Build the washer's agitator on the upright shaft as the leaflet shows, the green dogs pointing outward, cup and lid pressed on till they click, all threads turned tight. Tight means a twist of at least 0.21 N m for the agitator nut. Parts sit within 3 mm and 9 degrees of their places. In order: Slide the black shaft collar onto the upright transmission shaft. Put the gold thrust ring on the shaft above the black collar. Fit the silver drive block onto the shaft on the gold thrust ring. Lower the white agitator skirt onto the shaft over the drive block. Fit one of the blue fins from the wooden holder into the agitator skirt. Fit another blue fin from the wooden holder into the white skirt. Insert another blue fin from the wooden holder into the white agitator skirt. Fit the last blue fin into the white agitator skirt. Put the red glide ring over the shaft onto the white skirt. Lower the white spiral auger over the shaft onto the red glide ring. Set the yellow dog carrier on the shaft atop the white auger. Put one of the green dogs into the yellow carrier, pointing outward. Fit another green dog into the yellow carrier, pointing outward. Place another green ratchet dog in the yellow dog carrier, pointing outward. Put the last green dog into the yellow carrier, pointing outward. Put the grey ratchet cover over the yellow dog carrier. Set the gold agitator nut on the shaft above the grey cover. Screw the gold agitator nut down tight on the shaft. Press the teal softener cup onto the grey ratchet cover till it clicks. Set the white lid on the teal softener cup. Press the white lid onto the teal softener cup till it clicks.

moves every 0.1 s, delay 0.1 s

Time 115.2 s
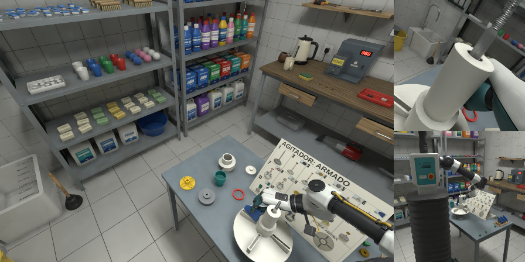C541 R558671332459591505422462551000t514553621i527558627m505537618r490542560l478541554e614593259 E482542

Rt504512494i494482493m500504502r500500499l500500499
hold
R501503504t505521488i492477490m500499500
R501499506500499499500t505523486i491477490m500498499
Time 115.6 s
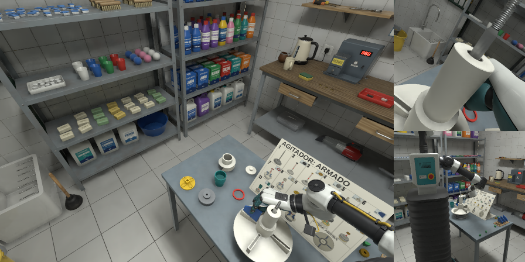C541 R558671332459591505422462551000t514553621i529556627m505538618r490542558l478541552e614594259 E482542

R501497507498496498500t505522487
R499498508496493496500
R498500507493491495500t507522486i493475489r500500499
R498500507493491495500t507522487
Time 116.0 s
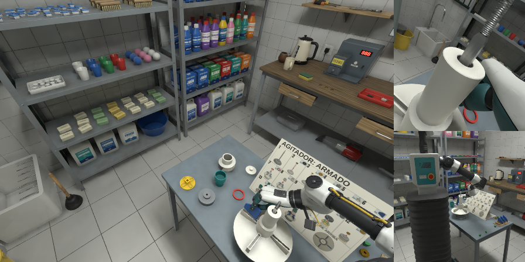C541 R558669333462592500418466547000t512553620i525559628m505537618r490542558l478541552e613594261 E482542

R499500507492491495500i493475490
R499500507493491495500
R500501506495494496500t505520489i491479492m500499500
Rt505517491i492480492m500501501
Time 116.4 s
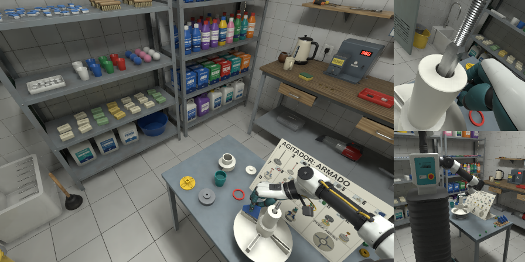C541 R557668334468594486411476539000t513554620i528556627m505538618r490542557l478541552e609599265 E482542

Rt505515492i493481492m500502501r500500501
Rt504511494i492483493m500503502l501500501
Rt504514492i490484494m500501501
R502503504500502499500t504519489i490481492m500498499
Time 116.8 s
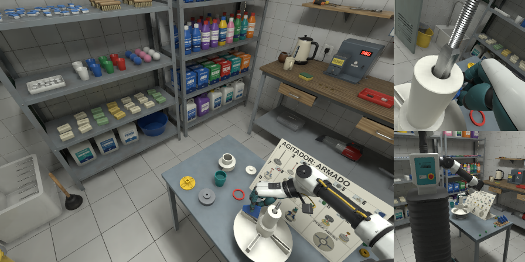C541 R557668334469594485411477539000t514554620i529555627m505539618r490542558l479541553e608600265 E482542

R502503504499505498500t505519489i491479491
R502503503497508496500t505516491i492479491m500500501
R502503503497510496500t505517490m500500501
R503503503497510495500
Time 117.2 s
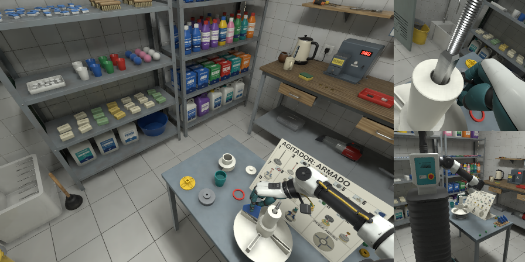C541 R557668334471595485413481546000t514554620i530554626m505538619r490542559l479541553e609599264 E482542

R503503503497510496500
R502503503498508496500t505518490i490483493m500499499
R502503503499505498500
hold
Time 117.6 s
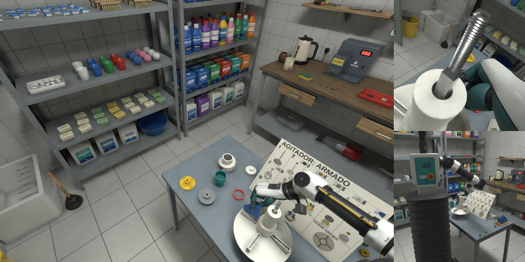C541 R557668333474595485418486555000t514554620i530554626m505539619r490542559l479541553e611597262 E482542

hold
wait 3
R502504502
hold
hold
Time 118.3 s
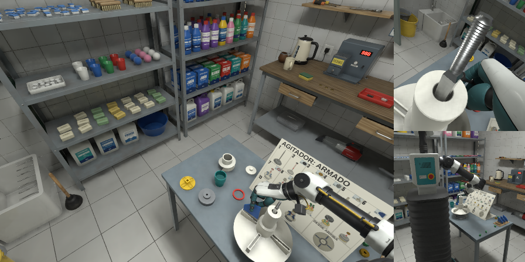C541 R557668333474596485419487557000t514555620i529555627m505539618r490542559l479541553e612597262 E482542

hold
R502505503498501499500
hold
R502505504498501499500
R503504504
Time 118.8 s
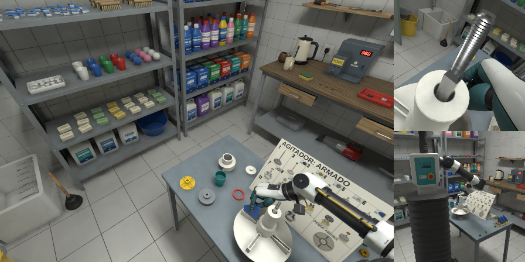C541 R557669333475595484419488557000t514555620i529555627m505539618r490542559l479541553e611597261 E482542

R503505504
R503505504501500499500
R502505504
R501504503502500498500
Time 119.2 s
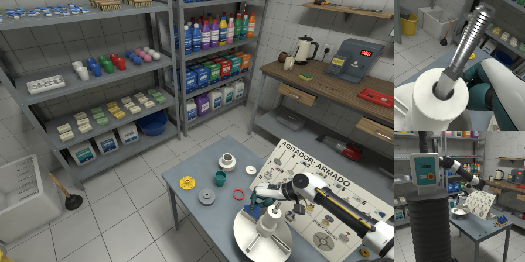C541 R558669333475596484419488557000t514555620i529555627m505539618r490542559l479541553e611598261 E482542

R500505502t505517490
R500505502502500497500
hold
hold
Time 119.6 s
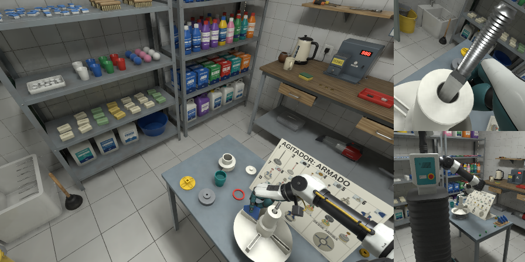C541 R557670333478597486419489557000t514555620i529555627m505539618r490542559l479541553e610598261 E482542

hold
R502504503
R502505502501501499500
R502506502
hold
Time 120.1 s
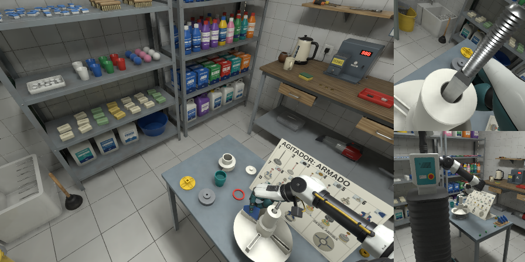C541 R557670333478597487419489557000t514555620i529555627m505539618r490542559l479541553e610599260 E482542

R501506502502500499500
R501507502503500500500
R501507501503501500500
R502507502502501501500
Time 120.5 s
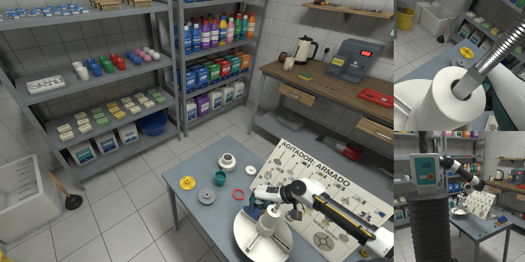C541 R557671333478597490419488557000t514555620i529555627m505539618r490542559l479541553e611598259 E482542

R502507502
hold
R502506503500500499500
hold
hold
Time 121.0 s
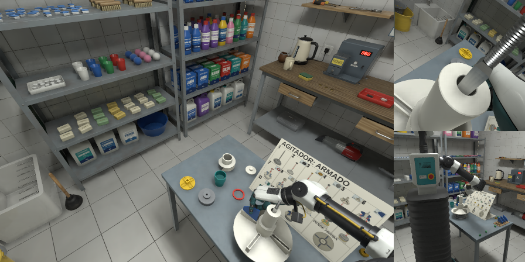C541 R557671333477597492419486557000t514555620i529555627m505539618r490542559l479541553e611598259 E482542

R501506504500499500500t504513492i491484493m500501500
R500505504500497500500t502494500i494497497m501515504r500500502l500500502
R500505505500496499500t502473504i497512499m501526506r500500504l501497503
R500505506499496499500t502468505i498517499m501531507r500498506l500498505
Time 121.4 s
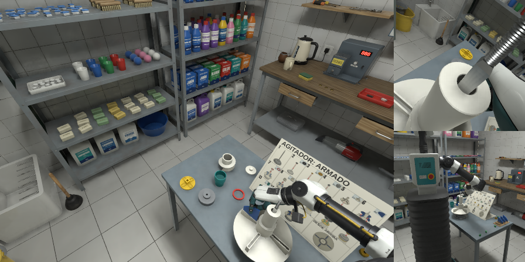C541 R557671333477597492418485556000t513554619i527557627m505539617r490542559l479541554e611598259 E482542

R500504505499496499500t501459506i498516499m501529509l500499504
R501503504500496500500t500471502i497513498m501520504r500499503
R501503504500496500500t500491500i498504499r500500502l500500502
R501503504500496500500t500501500i499500500
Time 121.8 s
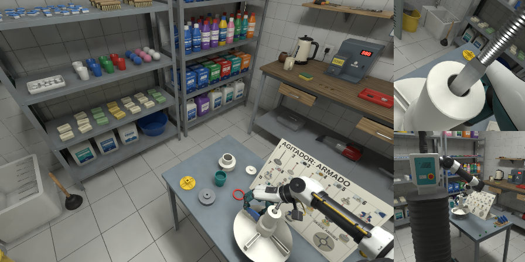C541 R557672333479597491415486551041t515517624i525576625m506571625r490540565l479539559e609601260 E482542

R500503505500495500500
R501503504500495499500
R501502505500496499500
R501503504499496500500
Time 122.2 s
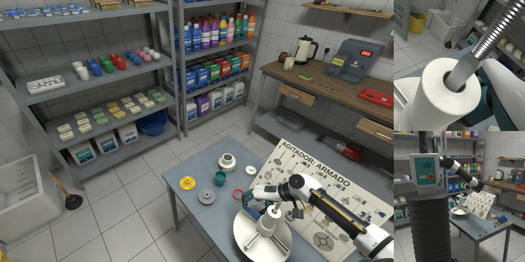C541 R556672334479597490412486546043t516518624i524576625m506575625r490540566l478539560e607602261 E482542

R501503504
R501503504500499500500
hold
hold
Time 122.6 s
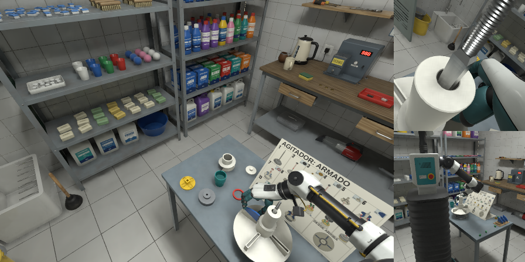C541 R556672334479597488411486542043t516518624i524576625m506575625r490540566l478539560e606603263 E482542

hold
hold
hold
R505493509500496500500
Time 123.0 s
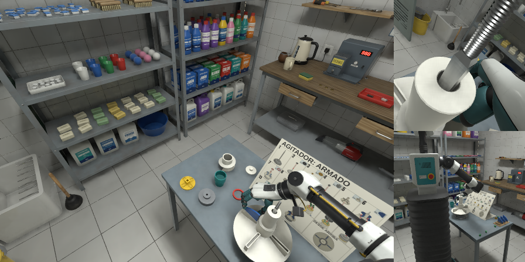C541 R556672334479597489411486543043t516518624i524576625m506575625r490540566l478539560e606603262 E482542

R507483517500492500500
R510474524500488499500
R511475525500487499500
R509483519500490500500
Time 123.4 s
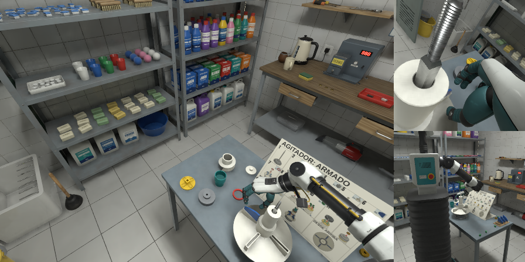C541 R557666338480597487407486535043t516518624i524576625m506575625r490540566l478539560e606602268 E482542

hold
hold
hold
R511503511497508497500t499505500i500495500m500495500
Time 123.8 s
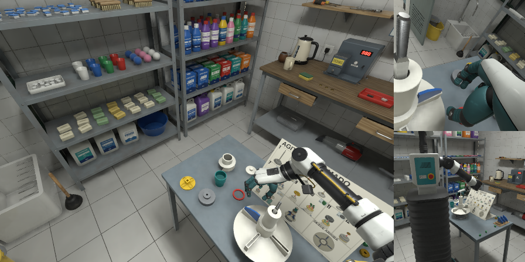C541 R559661342481597485405486526043t516518624i524576625m506575625r490540566l478539560e605601273 E482542

R520504519494516495500i500490500
R527506525493522495500t500505500i500496500m500495500
R526507524494521496500t500504500i500496500m500495500
R519505518496514497500t500504500i500498500m500495500
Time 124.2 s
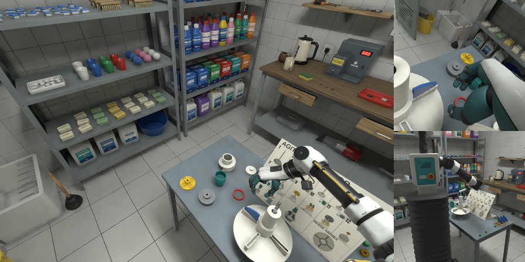C541 R565661346483597482410492542032t515522624i524568625m506571625r490540566l478539560e605600274 E482542

Ri500497500m500497500
R504503505t500503500m500498500l501500499
Rt501512497i499494499m500494498r500500498l501501498
Rt500504499i500498499m500498499r500500499l500501500
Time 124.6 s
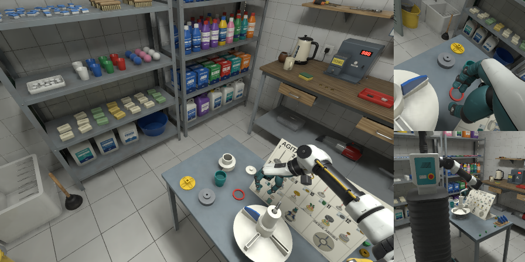C541 R569662349483597481415495553025t515526624i524566625m506566625r490540566l479539560e605600275 E482542

Rt500498500i500501500m500502500r500500501l500500501 B500500497
Rt499495502r500500501 B500500489
Rm500502501 B501500476
B502500463
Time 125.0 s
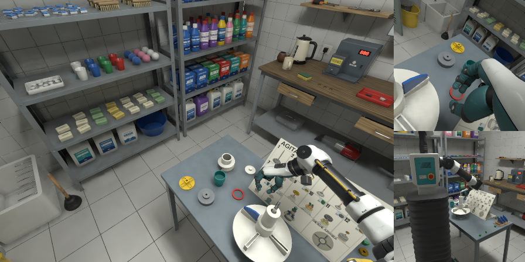C541 R569662349483597481415495553022t515529624i523565625m506566625r490540566l479539560e605600274 E482542

B503500451
B503501442
R496497497 B503501433
B502500425
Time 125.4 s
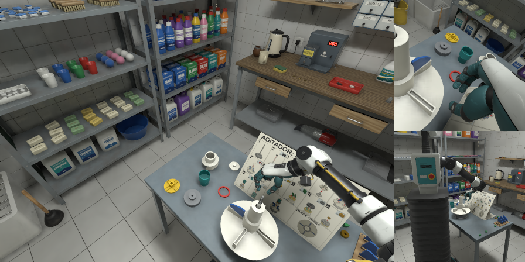C541 R566663346483597480415496553023t515528625i523566625m506566625r490540566l479539560e602598268 E482542

R495494492 B501500419
B501500418
R499498498 B501500419
B502500421
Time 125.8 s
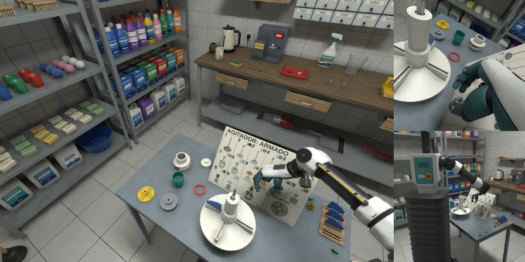C541 R565662344483597481415496553023t515528625i523566625m506566625r490540566l479539560e604596266 E482542

B503500427
B503500433
B502500442
B502500453
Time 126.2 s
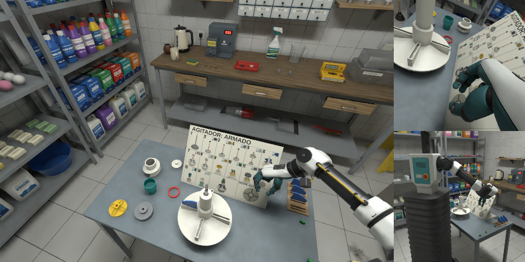C541 R565662344483597481415495553023t515528625i523566625m506566625r490540566l479539560e604596266 E482542

B502500464
B501500476
hold
hold
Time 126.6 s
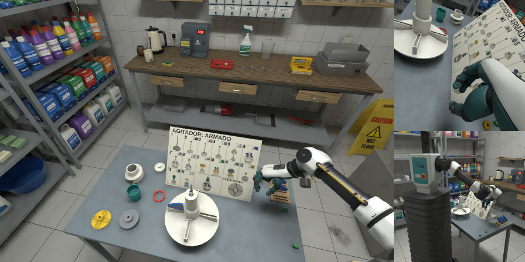C541 R565662344483597481415495553023t515528625i523566625m506566625r490540566l479539560e604596267 E482542

hold
R510504507498509499500t500504500i500497501m500496500 B500500499
R522510514497519499500
R532516520496528499500i501500500m500499500
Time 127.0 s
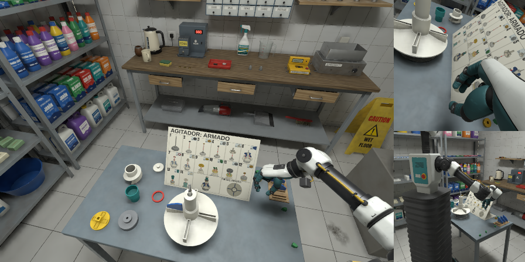C541 R566662345483597481417496555021t515529625i523565625m506565625r490540566l479539560e604596266 E482542

R536518521496532499500t501508498i500497499m500497499r500500499l500500499
R538519522496534499500t500500499i500498500m500499500r499500500
R538518522497534499500t500499500r499500500
R538518521498533500500r500500501
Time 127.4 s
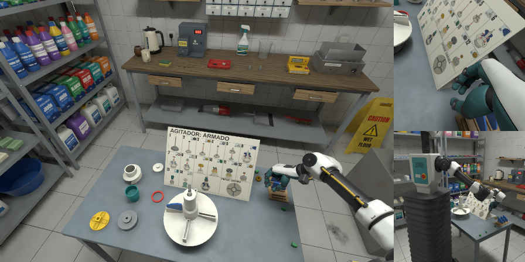C541 R579669353476596483445501583011t515535624i524562625m506561625r490540566l479539559e603597266 E482542

R538518520499533501500
R538520519500534502500
R538520519501534502500
R534520516502531502500
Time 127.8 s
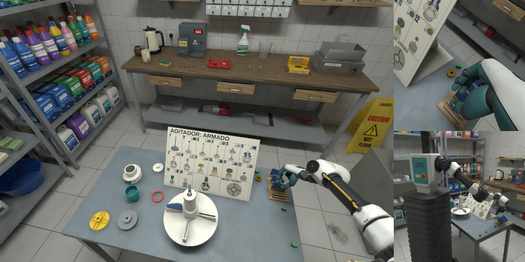C541 R594677361469595493485503599014t515532624i524562626m507562625r490540567l478539559e600601267 E482542

R528517513503526501500l500500501
R517511507502517500500
Rr500500499
R500499500
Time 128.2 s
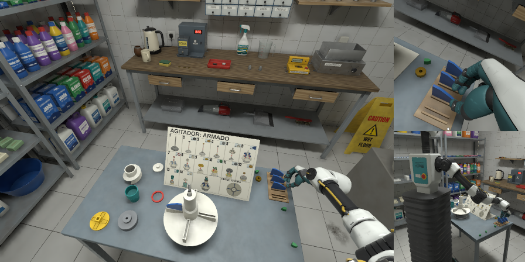C541 R605684366466594506519500598014t515532624i524562626m507562625r490540567l478539560e594606269 E482542

hold
R499498500500500500500
hold
hold
